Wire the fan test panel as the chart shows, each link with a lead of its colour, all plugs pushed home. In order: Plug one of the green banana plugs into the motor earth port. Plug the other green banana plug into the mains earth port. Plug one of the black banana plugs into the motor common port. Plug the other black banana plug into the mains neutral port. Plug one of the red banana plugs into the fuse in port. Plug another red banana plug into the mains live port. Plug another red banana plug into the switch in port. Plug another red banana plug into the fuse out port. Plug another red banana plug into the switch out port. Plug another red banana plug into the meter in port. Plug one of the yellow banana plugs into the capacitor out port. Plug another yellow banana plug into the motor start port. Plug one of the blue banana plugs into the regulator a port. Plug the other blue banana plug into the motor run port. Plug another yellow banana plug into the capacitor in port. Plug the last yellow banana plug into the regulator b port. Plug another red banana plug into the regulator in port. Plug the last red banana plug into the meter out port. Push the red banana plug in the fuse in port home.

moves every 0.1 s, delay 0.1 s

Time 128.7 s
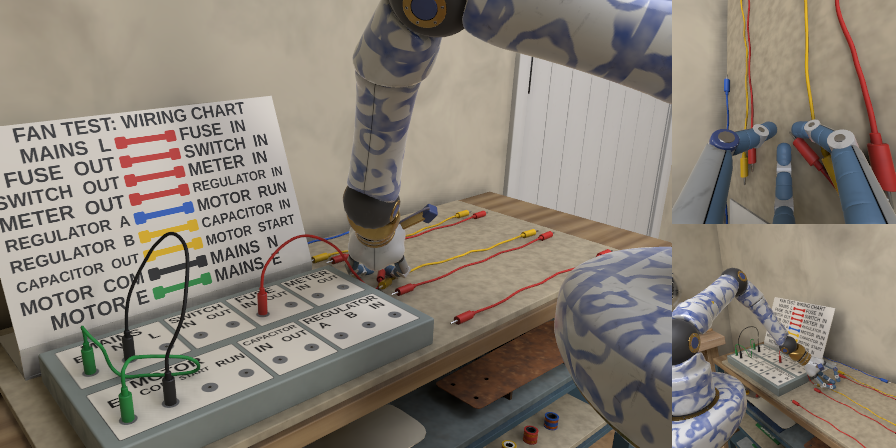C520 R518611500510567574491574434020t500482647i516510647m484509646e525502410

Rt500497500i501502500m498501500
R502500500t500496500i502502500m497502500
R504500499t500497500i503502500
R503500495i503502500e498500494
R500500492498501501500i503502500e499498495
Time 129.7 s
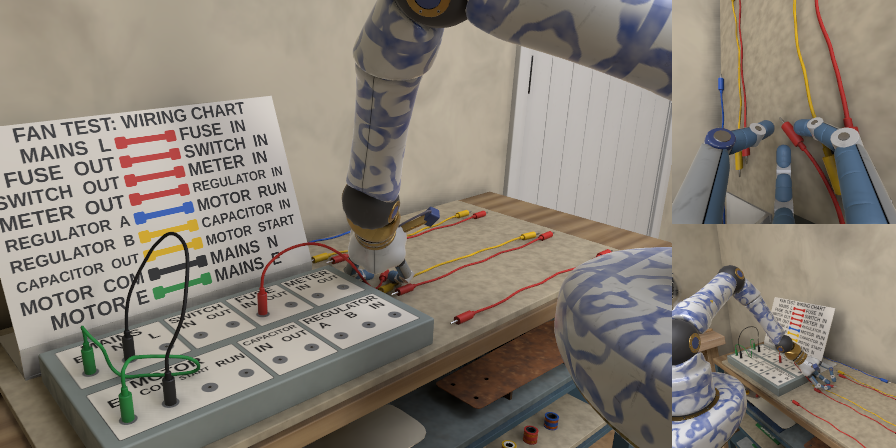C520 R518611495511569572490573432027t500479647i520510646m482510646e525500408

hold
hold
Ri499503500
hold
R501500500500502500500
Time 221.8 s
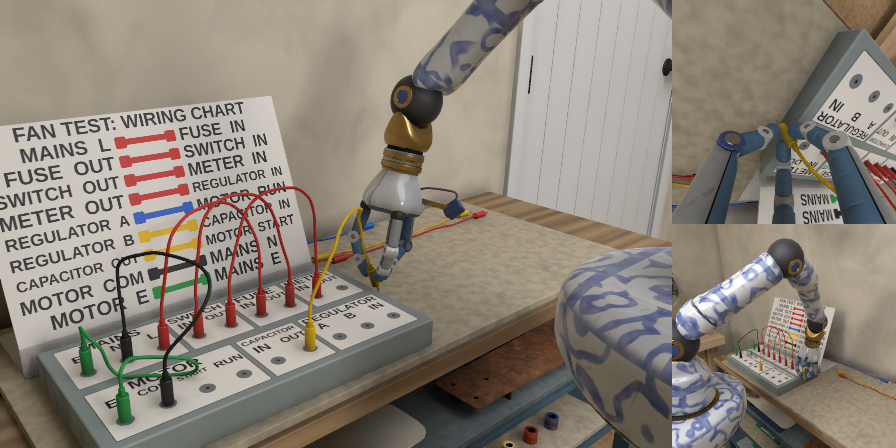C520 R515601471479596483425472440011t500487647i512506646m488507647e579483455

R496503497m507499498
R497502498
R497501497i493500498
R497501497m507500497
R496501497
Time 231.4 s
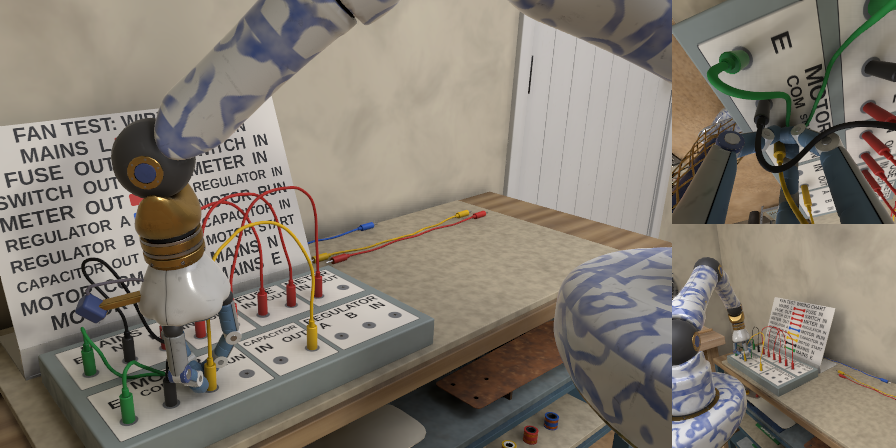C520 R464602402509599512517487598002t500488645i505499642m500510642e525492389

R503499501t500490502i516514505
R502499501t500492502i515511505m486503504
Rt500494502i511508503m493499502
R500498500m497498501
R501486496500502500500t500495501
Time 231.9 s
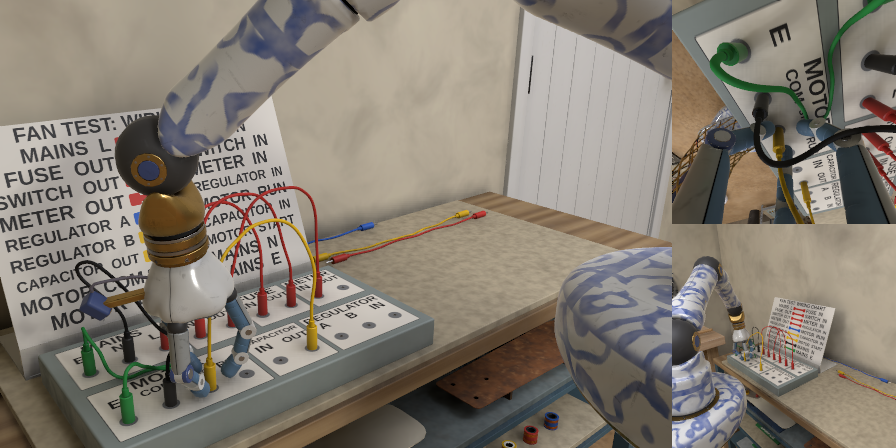C520 R465601402509599512517486598031t500478647i523514647m481512647e525491389

R502473489500503500500i502501501
R505462476500505501500t500502499i500499500
R509458465501507501500i498498500
R520460463i495496499e523465483
R533465468
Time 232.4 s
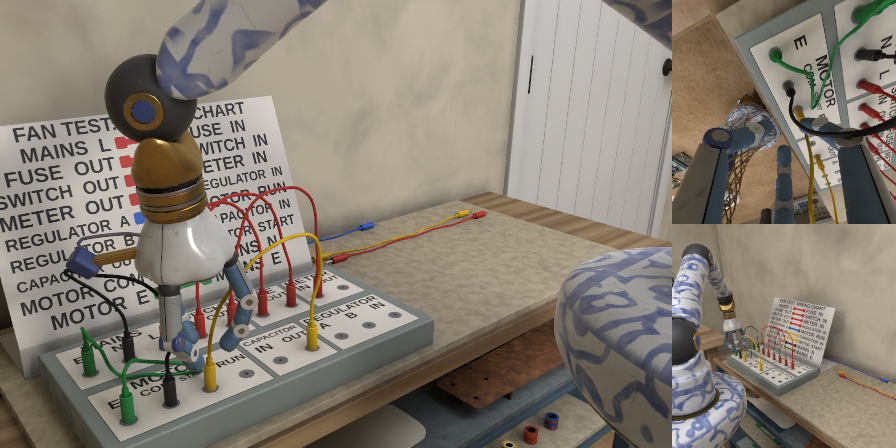C520 R470583389508599512525486596031t500478647i522514648m481511647e533477382

R546474483t500501500
R554483497i498498499
R551491514
R542496523
R525500518
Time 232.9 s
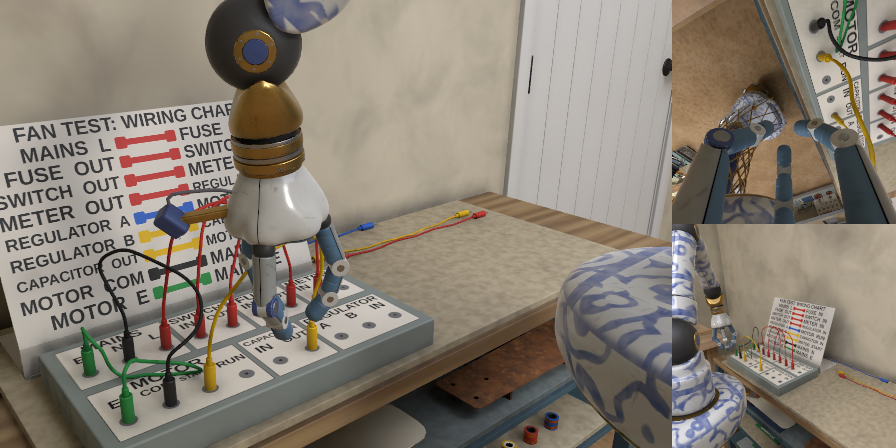C520 R494575389508599512525486596027t500478646i519511647m481511647e550460383

R510501508
hold
R500500500
hold
R501500498 B502500500
R502500496 B504499500
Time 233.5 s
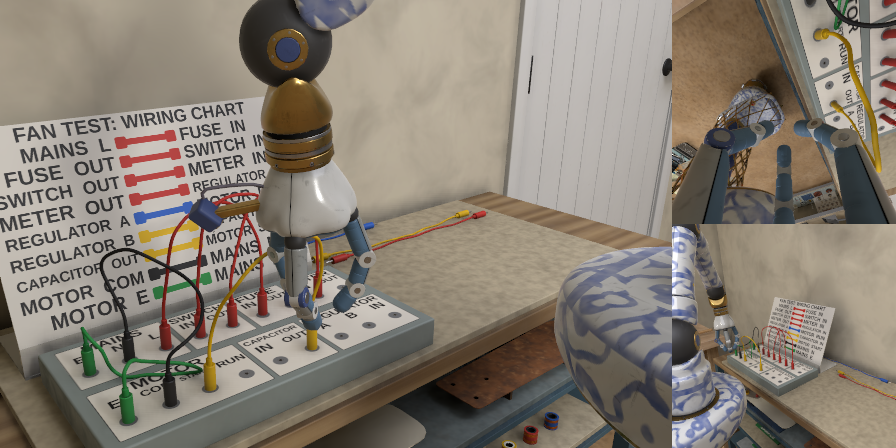C520 R496575391509599512525486596027t500478646i519511646m481511647e551459384

R503500494 B507499500
R505500492 B510498500
R506500490 B512498500
R506500489 B513497500
R507499487 B514498500
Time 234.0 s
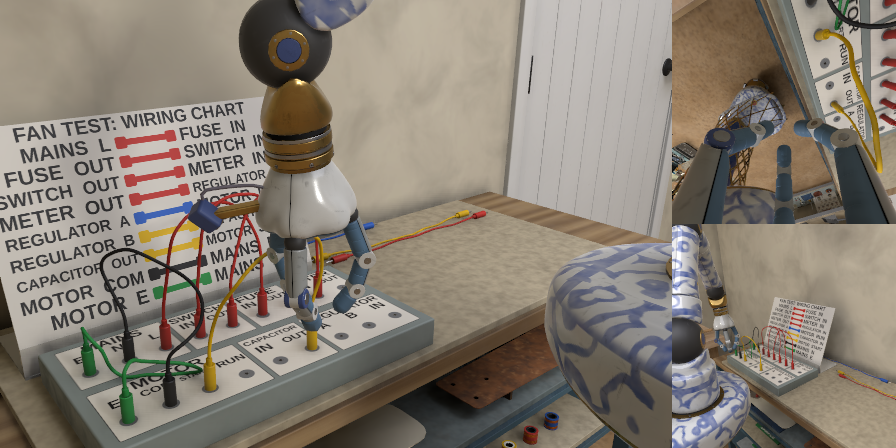C520 R496575391509599512525486596027t500478646i519511646m481511647e550458386

R508499487 B515497501
R507500488 B515498501
R507500488 B514497500
R506500489 B513498500
R505500491 B511498500
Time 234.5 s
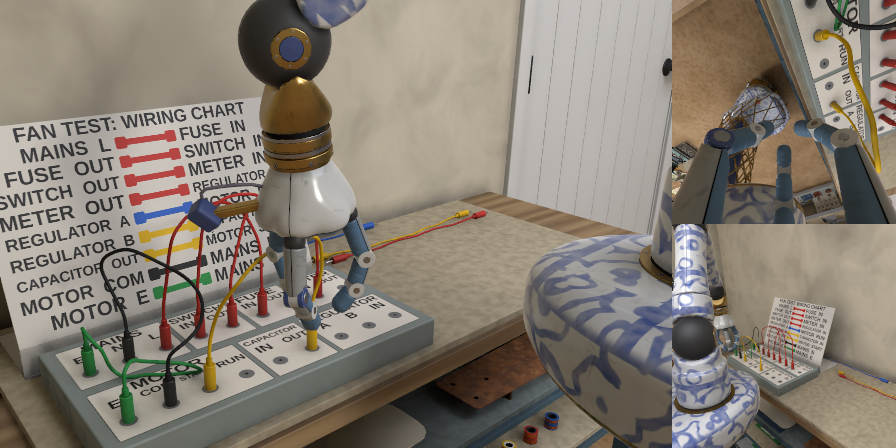C520 R496575391509599512525486596027t500478646i519511646m481511647e549456390

R504500494 B508499500
R503500496 B505499500
hold
R500499499
hold
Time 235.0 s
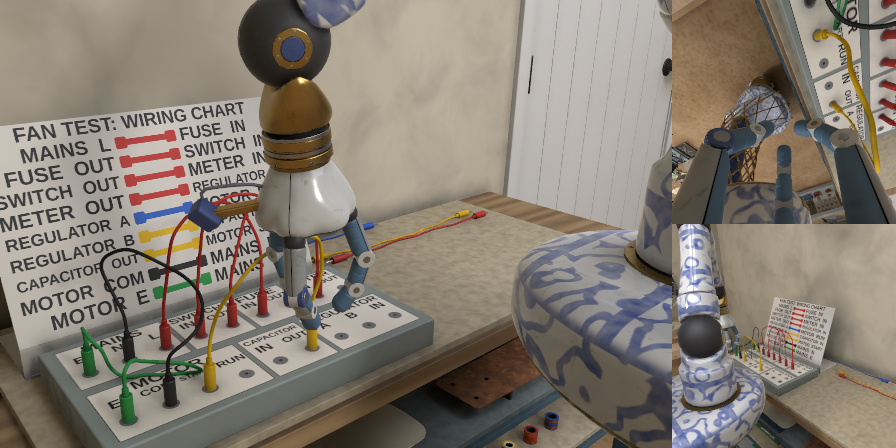C520 R496575391509599512525486596027t500478646i519511646m481511647e548456391

hold
hold
R512499509500495499500
R525499519501490498500
R538498528502482496500
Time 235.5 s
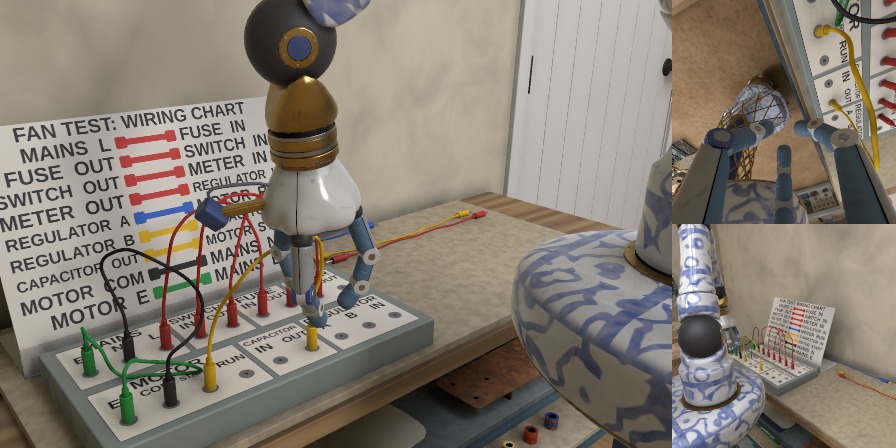C520 R501575395509599513518485597027t500478646i519511646m481511647e551454393

R545498533503476493500
R547497536503473491500
R547498538503472491500
R543499542502472490500
R539500546502473490500
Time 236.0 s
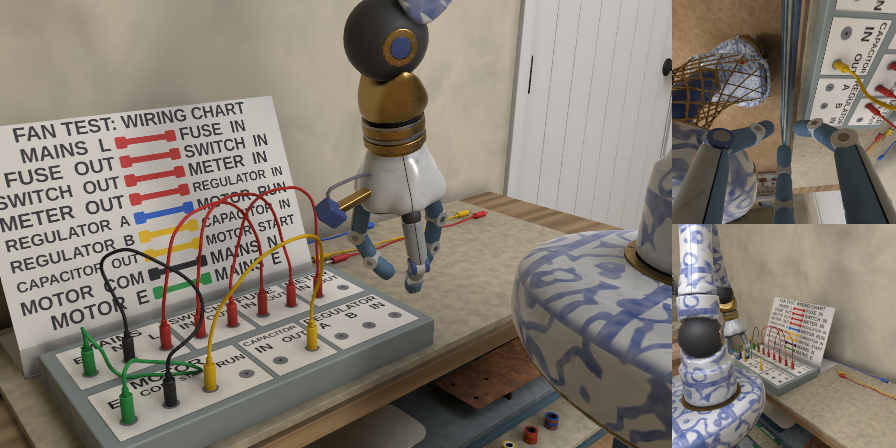C520 R522574412513597522475481595027t500478646i519511646m481511647e561449397

R532501551502473489500
R526503554502473488500
R520504557502473488500
R515505558501473488500
R511505559501473487500
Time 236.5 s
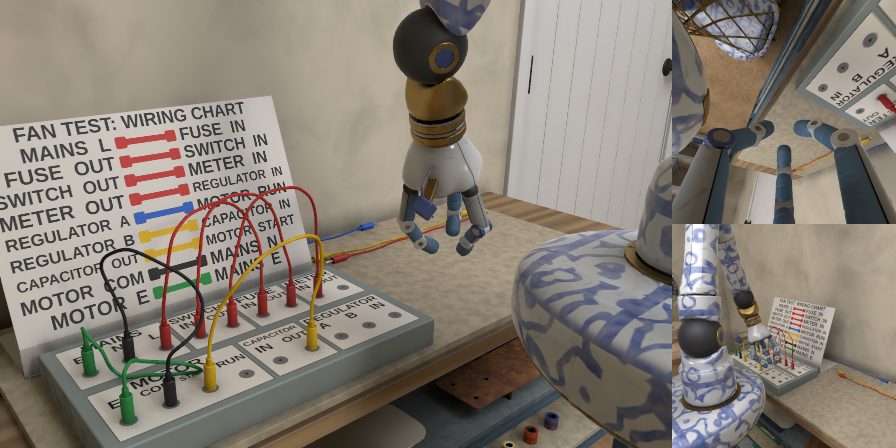C520 R537576442518593533427490568027t500478646i519511646m481511647e564448406

R506506560501474486500
R503507561501474486500
R500507562501474486500
R498508561501474486500
R496508561501475485500
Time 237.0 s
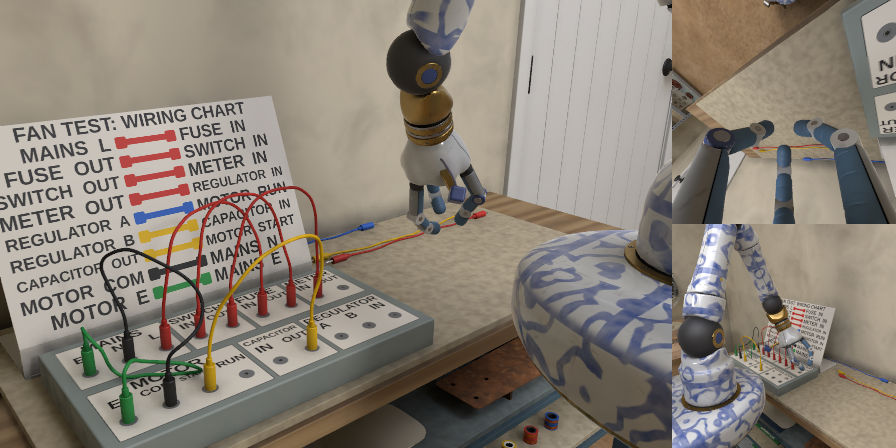C520 R538579474523587543405512528027t500479646i519511646m481511647e554455419

R495509561500475484500
R493510561500475484500
R491512561499476483500
R490513560499476483500
R487514559499476483500
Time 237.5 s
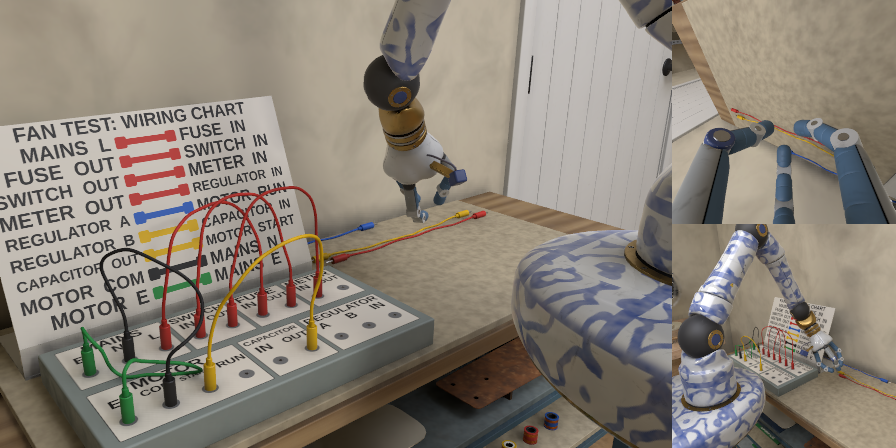C520 R535584502528581551408537491027t500478646i519511646m481511647e547464432

R484515557499477482500
R480517556499477481500
R477519555499477481500
R475521554498478481500
R475521552498479481500
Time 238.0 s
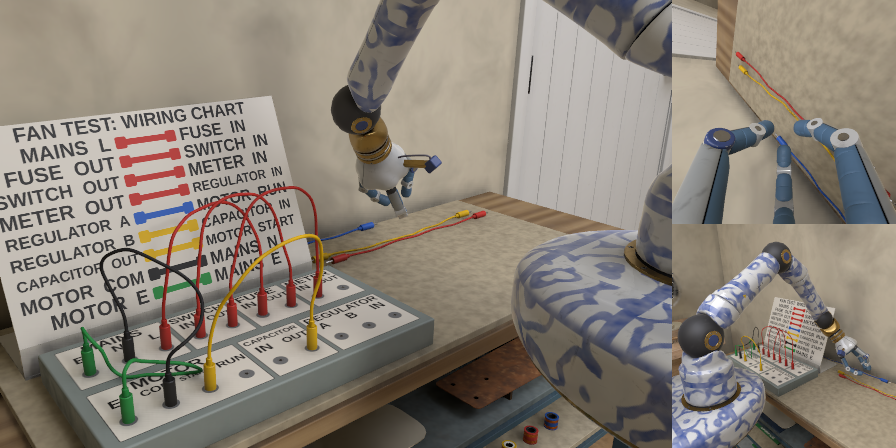C520 R526593530531574560436563456027t500478646i519511646m481511647e541484449

R478521545498481483500
R481519536499484485500
R488517524500489490500
R493515513500493494500
R497509505
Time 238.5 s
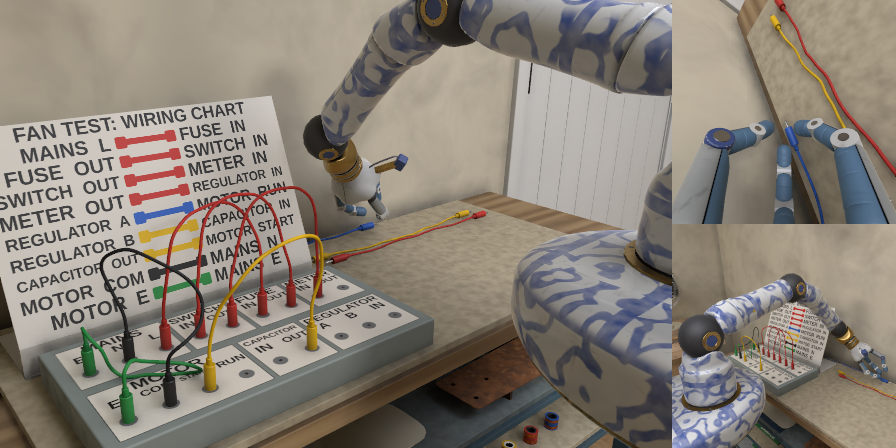C520 R517603549534567566469574440027t500478646i519511646m481511647e538510460

hold
hold
R500500500
R499501501500499500500
R495504505
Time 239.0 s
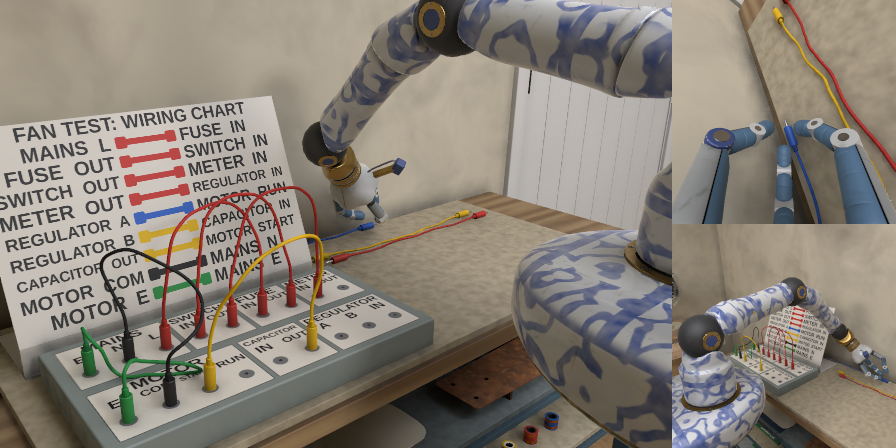C520 R517604550533567566470574440027t500478646i519511646m481511647e538511460

R490508509500498500500
R491512510500498500500
R495513509500498500500
R500512507
R503510504t500502500i498499500m503498500
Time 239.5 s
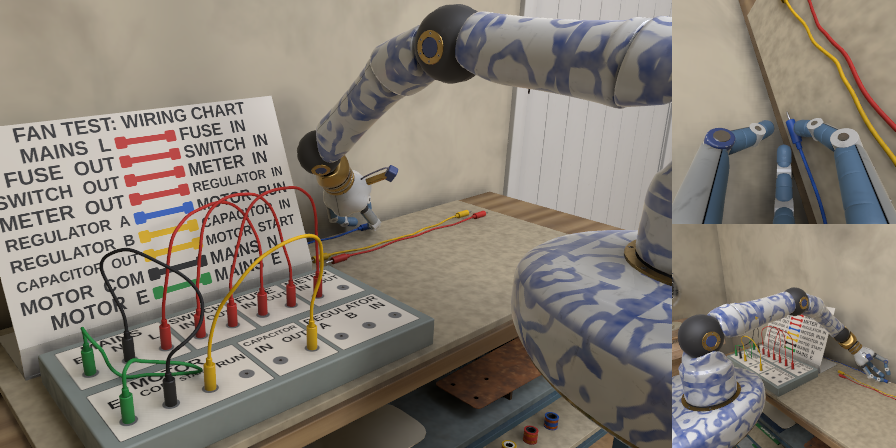C520 R514610554532567567472574439027t500478646i519511646m481511647e538521462

R502508502t500505500i496498500m505497500
R501505501i496498500m501500499
R501505500t500505500i496499500
Rt500504500i495500501
R501504500t500501499i497501499m505500499
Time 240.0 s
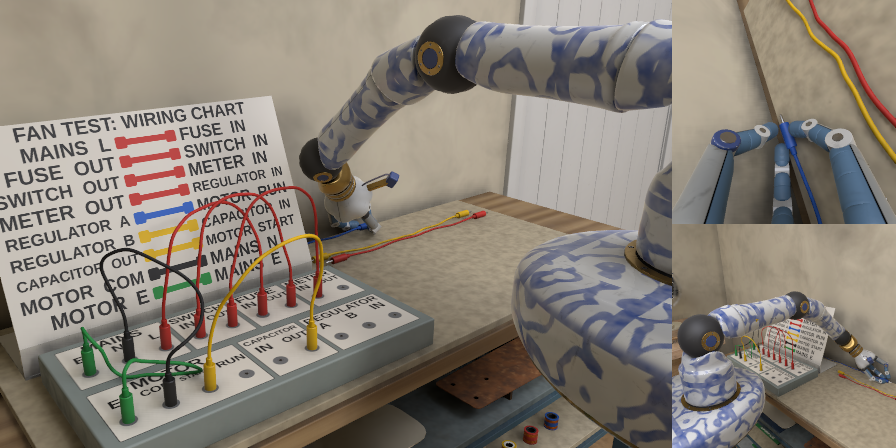C520 R514612555531567567472574439017t500485647i514505646m482507646e538523462

Rt500502498i496501498m508499498
Ri497501498
hold
hold
R502492500499500501500
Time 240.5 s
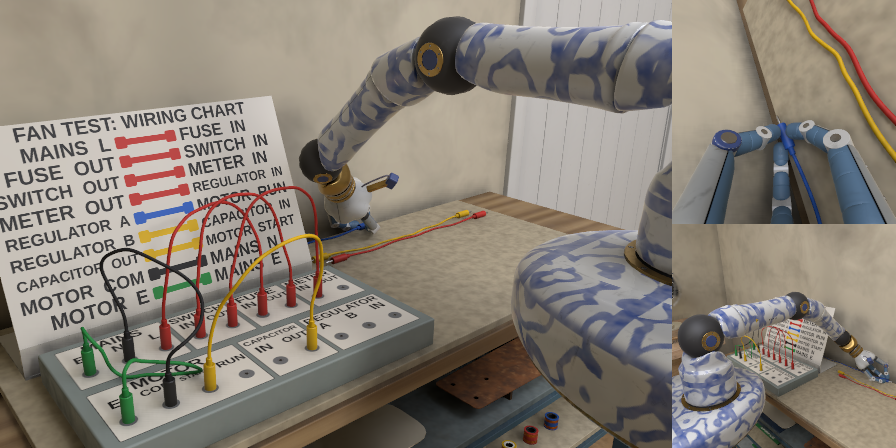C520 R514612555531567567472574439013t500487645i512504644m484505645e538523462

R503478499497501503500
R506463493494502506500
R511456485491504509500m504499499
R514455479489504511500
R517456475488505511500
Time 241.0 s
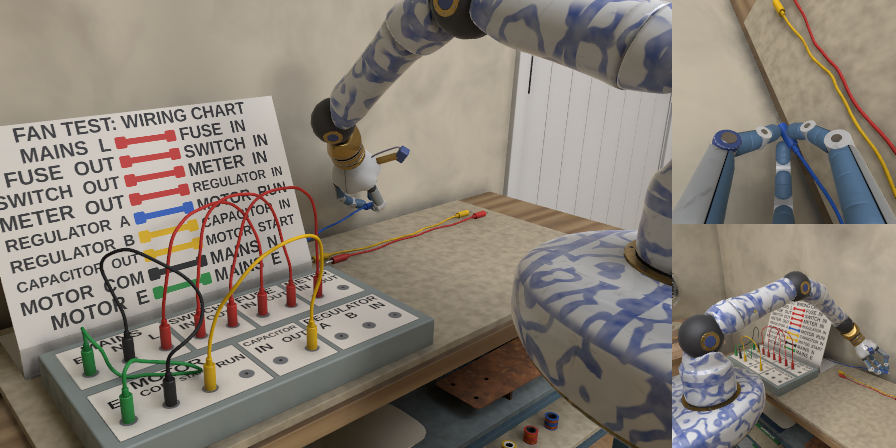C520 R518595549525577558461563433012t500487645i513506645m487507645e545499462

R518461470488505511500
R517467464488505511500i497500499
R516474458487505510500
R514481454487505510500
R512487451487506510500
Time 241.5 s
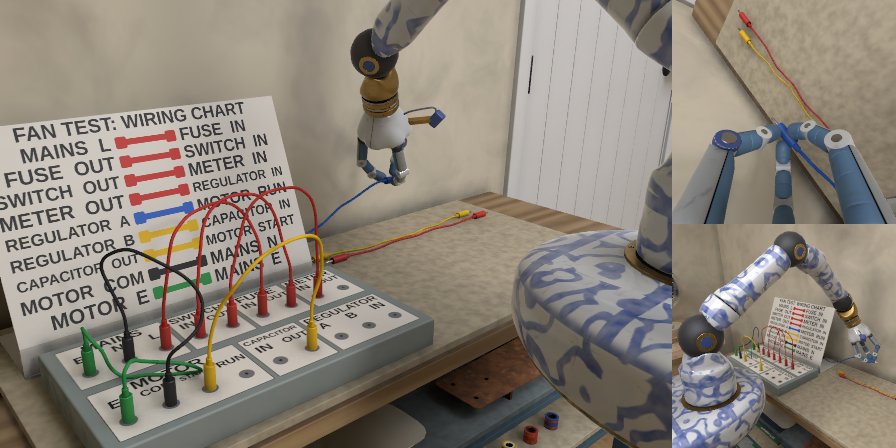C520 R526580530512591540445540426011t500487645i513506645m487506645e562474457

R510492450487506510500
R508496449486505509500
R507499449486505509500
R505503449486506509500
R503507449486506509500
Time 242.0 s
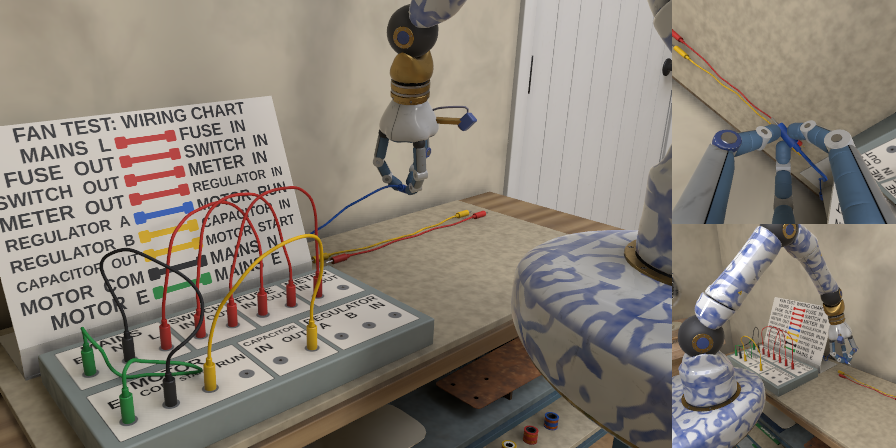C520 R530579503499598518434513426011t500487645i513506645m487506645e575462451

R498513451486506508500
R493519454486506508500
R487526459485506508500
R482532465485505508500
R478532472486505507500
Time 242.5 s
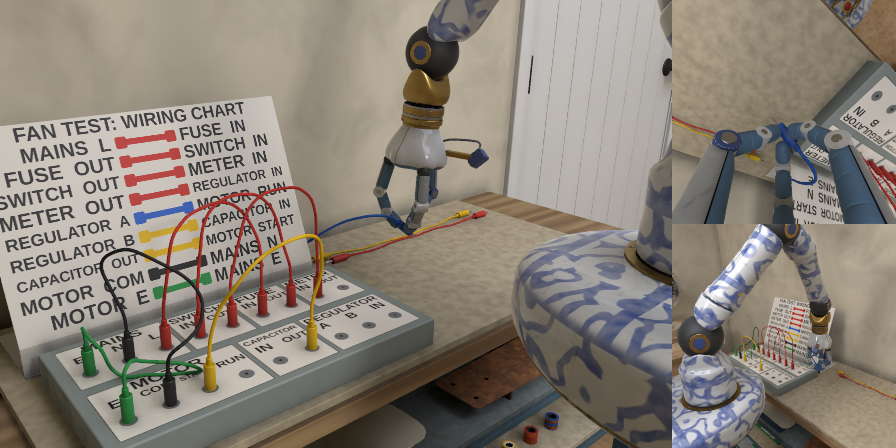C520 R525590481486599495426487434011t500487645i513506645m487506645e578466456

R477529476488505507500
R481522481491503505500
R485514485495502503500
R490507491
R495503496499500501500
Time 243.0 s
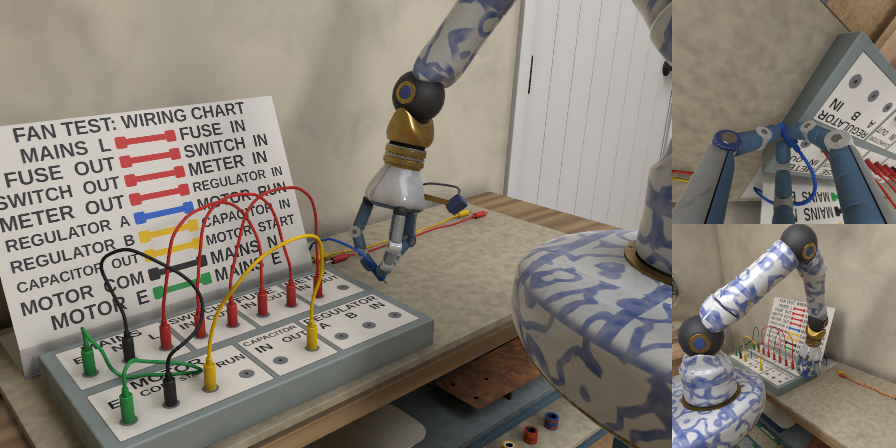C520 R516600471479596483424473440011t500487645i513506645m487506645e575475464

hold
hold
hold
R498502499
R497505499t500499501i498501500m502500500
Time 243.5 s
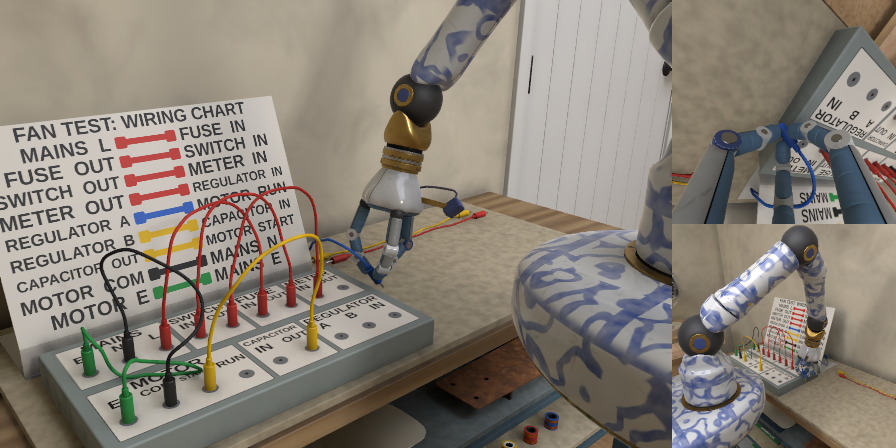C520 R515600471478596483425472440011t500487645i513506645m487506645e576476464

R496505498i499501500m501501500
R496503498t500499501i500501500
R497502497i500501500m500501500
R497502498t500499500
R497501497
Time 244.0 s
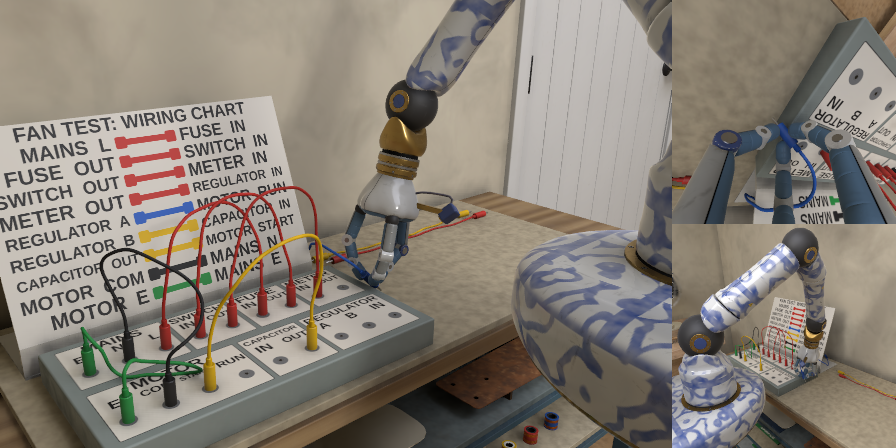C520 R514602470478596483425472440014t500485646i514507645m486507646e573477465

R496500497i500501500m500501500
R497500497
R497500498
R498500498t500503499
hold
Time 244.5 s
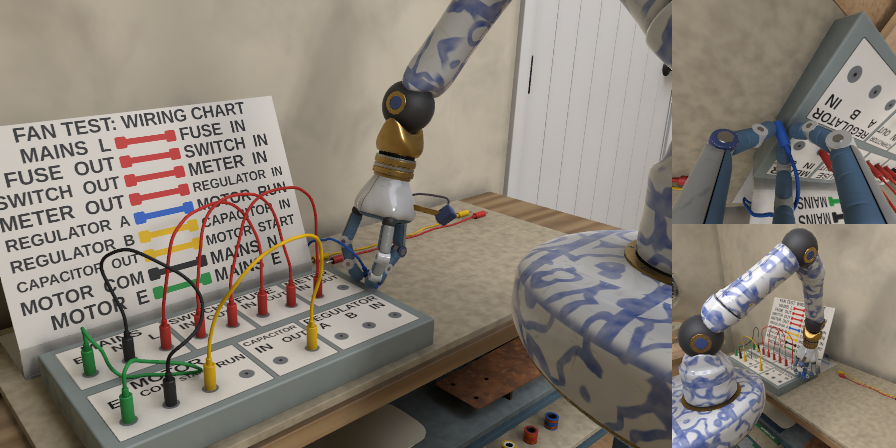C520 R512602469478596483425472440018t500480647i514508645m486508646e572477464

hold
R500499499t500506498i498499499m502499499
R501498500t500508497i495497498m505497498
R505494504
R509490507t500507497
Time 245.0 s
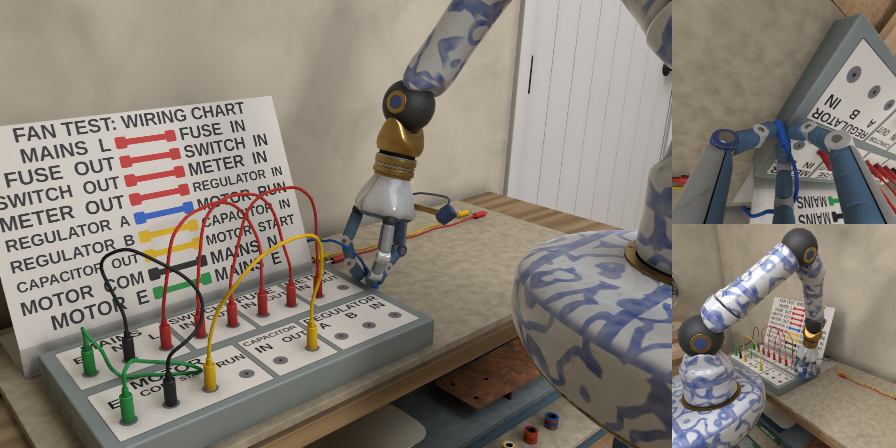C520 R513601470478596483425472440012t500484646i511506645m488506645e574477464

R509486507t500506498i496498498m505498498
R506485505t500506498i494497498m506497497
R502490502t500507497i493496497m507496496
Rt500508497i492495496m508495496
R500499500t500509496i491494495m510494495
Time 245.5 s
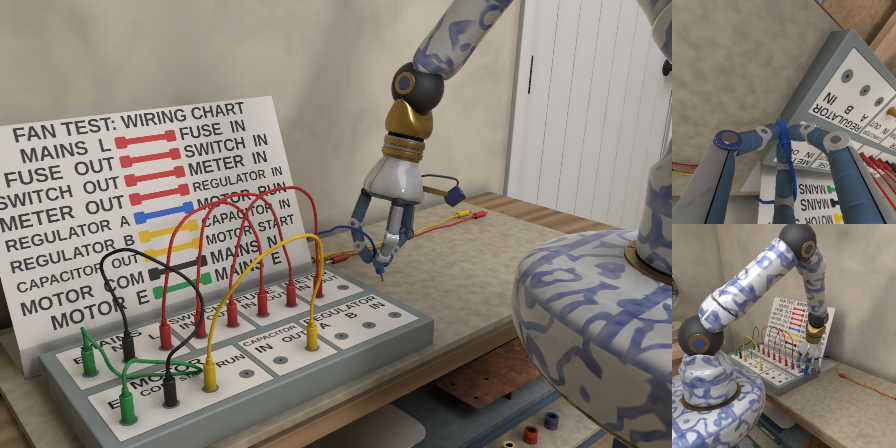C520 R516596472478596483425472440010t500486646i510507645m489506645e578473463

Ri490493494m511494494
R502499501500502499500t500510495i489493493m512493493
R510496508500509498500t500511495i488492493m513493493
R518493515501517496500t500512494i487492492m513492492
R526490522501523495500t500513493i486491491m514492491
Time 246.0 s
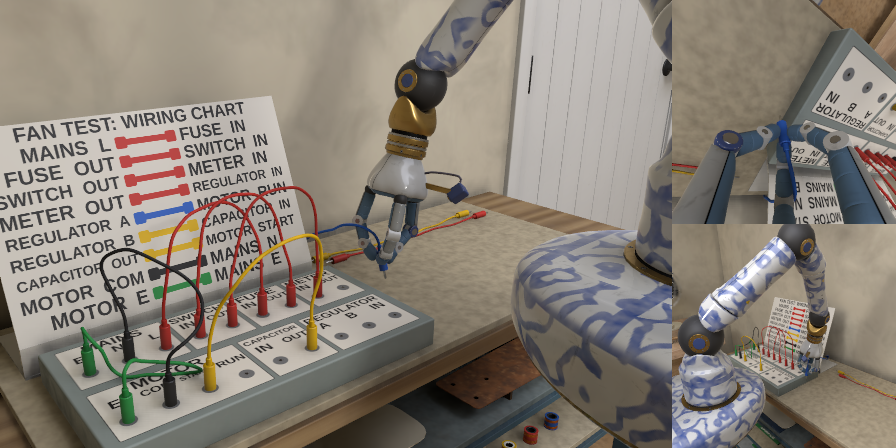C520 R518595474479596485420474447009t500487646i510506645m490506645e578472462

R530489525501526494500t500514493i485491491m515491491
R532489526501528494500i484490490m516491490
R533490525501529495500
R534491524501529496500
R535491524502528496500
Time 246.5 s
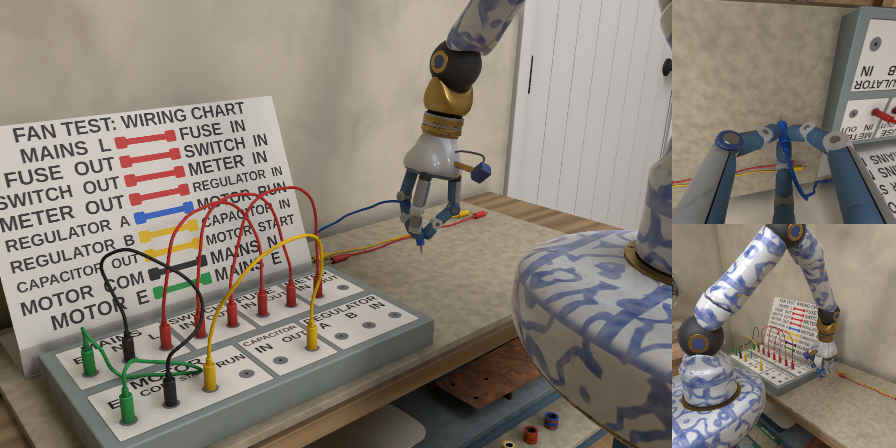C520 R534590487483598495402482491008t500487646i510506645m490506645e582465456

R533492521502526496500
R531492518502524497500
R533491517501516499500
R536489516
R539488514
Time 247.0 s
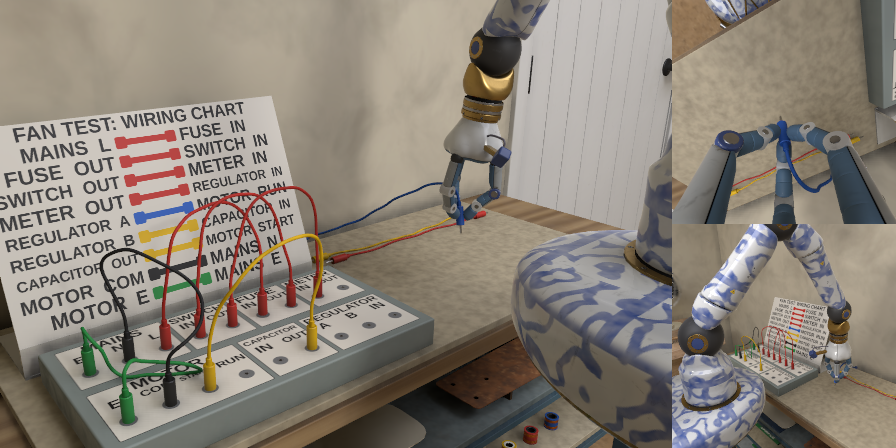C520 R552585498486599504405486528008t500487646i510506645m490506644e586460451

R539487512
R539486510
R540485509
R540485508
R539485507
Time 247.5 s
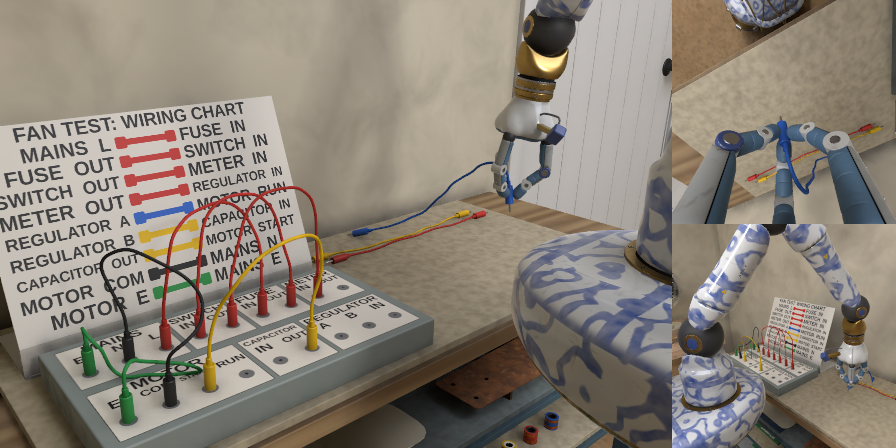C520 R575577504486599504405486528008t500487646i510506645m490506644e600457447

R535487506
R528489505
R516494503
hold
hold
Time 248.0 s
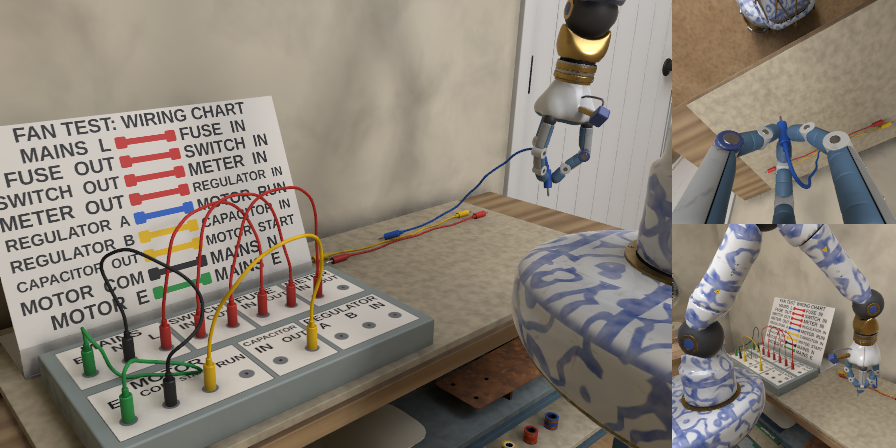C520 R587573506486599504405486528008t500487646i510506645m490506644e605456445

hold
hold
R500498499500501500500
R498488497500503499500
R494479493501506498500
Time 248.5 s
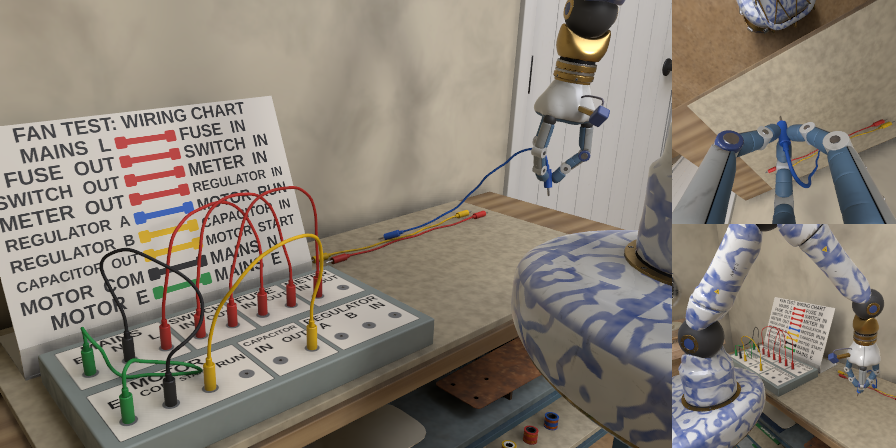C520 R587572506487599504405486529008t500487646i510506645m490506644e605456445

R482485479501511498500
R470498465501515497500
R464508458501518497500
R462512457502518497500
R461514458502518497500
